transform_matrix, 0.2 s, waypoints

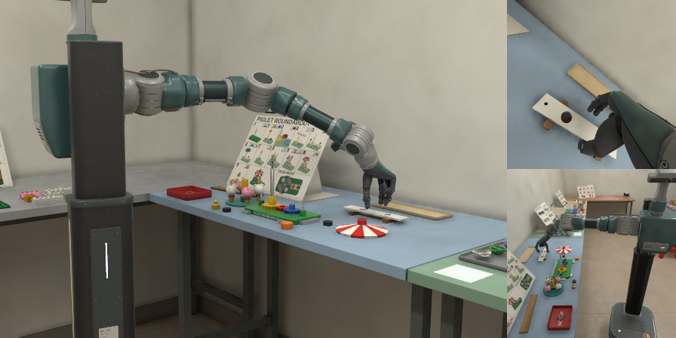R -80 -826 47, 0 0 -100, 24 -97 0, 56, tips 15 11 125, 24 82 126, 6 82 125, -10 40 66, -22 39 60. Base. Camera -1556 307 424, 89 -44 -15, -44 -90 0
matrix: 0.971 0.240 0.005 -0.080 0.240 -0.971 -0.004 -0.826 0.004 0.005 -1.000 0.047; gripper: 0.056; thumb: 0.015 0.011 0.125; index: 0.024 0.082 0.126; middle: 0.006 0.082 0.125; ring: -0.010 0.040 0.066; little: -0.022 0.039 0.060
base: 0.000 0.000 0.000

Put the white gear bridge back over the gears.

matrix: 0.971 0.241 0.004 -0.081 0.241 -0.971 -0.003 -0.826 0.003 0.004 -1.000 0.037; gripper: 0.050; thumb: 0.015 0.014 0.125; index: 0.024 0.078 0.126; middle: 0.006 0.078 0.125; ring: -0.010 0.041 0.066; little: -0.021 0.039 0.060
